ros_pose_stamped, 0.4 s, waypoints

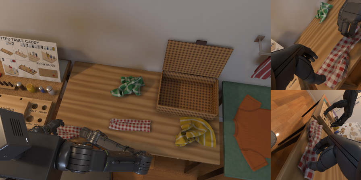R 272 -93 56, 22 -2 -98, 21 98 3, 30, tips 13 18 104, 18 61 105, 3 60 105, -10 61 102, -23 63 92. L 276 71 101, 0 0 -100, -96 27 -1, 49, tips 13 -9 104, 17 -70 105, 3 -70 106, -10 -70 102, -23 -72 92. Base. Camera -51 -435 1420, 45 6 -89, 15 -99 1
right_pose: {position: {x: 0.2722, y: -0.0935, z: 0.0556}, orientation: {x: 0.105, y: 0.989, z: 0.001, w: 0.109}}
right_gripper: {position: 0.0300}
right_thumb: {thumb_x: 0.0127, thumb_y: 0.0179, thumb_z: 0.1045}
right_index: {index_x: 0.0178, index_y: 0.0606, index_z: 0.1054}
right_middle: {middle_x: 0.0034, middle_y: 0.0605, middle_z: 0.1050}
right_ring: {ring_x: -0.0104, ring_y: 0.0614, ring_z: 0.1020}
right_little: {little_x: -0.0233, little_y: 0.0628, little_z: 0.0917}
left_pose: {position: {x: 0.2760, y: 0.0711, z: 0.1010}, orientation: {x: -0.605, y: 0.796, z: -0.003, w: 0.001}}
left_gripper: {position: 0.0488}
left_thumb: {thumb_x: 0.0128, thumb_y: -0.0088, thumb_z: 0.1044}
left_index: {index_x: 0.0174, index_y: -0.0703, index_z: 0.1050}
left_middle: {middle_x: 0.0031, middle_y: -0.0700, middle_z: 0.1057}
left_ring: {ring_x: -0.0104, ring_y: -0.0703, ring_z: 0.1021}
left_little: {little_x: -0.0229, little_y: -0.0717, little_z: 0.0915}
base: {forward: 0.0000, left: 0.0000, turn_left: 0.000}

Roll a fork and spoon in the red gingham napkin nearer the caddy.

right_pose: {position: {x: 0.2715, y: -0.0906, z: 0.0370}, orientation: {x: 0.002, y: 0.992, z: 0.002, w: 0.127}}
right_gripper: {position: 0.0288}
right_thumb: {thumb_x: 0.0125, thumb_y: 0.0178, thumb_z: 0.1045}
right_index: {index_x: 0.0178, index_y: 0.0608, index_z: 0.1050}
right_middle: {middle_x: 0.0034, middle_y: 0.0613, middle_z: 0.1051}
right_ring: {ring_x: -0.0104, ring_y: 0.0618, ring_z: 0.1020}
right_little: {little_x: -0.0232, little_y: 0.0631, little_z: 0.0917}
left_pose: {position: {x: 0.2756, y: 0.0713, z: 0.1011}, orientation: {x: -0.605, y: 0.796, z: -0.003, w: 0.004}}
left_gripper: {position: 0.0490}
left_thumb: {thumb_x: 0.0128, thumb_y: -0.0079, thumb_z: 0.1046}
left_index: {index_x: 0.0172, index_y: -0.0698, index_z: 0.1051}
left_middle: {middle_x: 0.0031, middle_y: -0.0696, middle_z: 0.1055}
left_ring: {ring_x: -0.0105, ring_y: -0.0702, ring_z: 0.1019}
left_little: {little_x: -0.0227, little_y: -0.0716, little_z: 0.0918}
base: {forward: 0.0003, left: -0.0002, turn_left: 0.000}
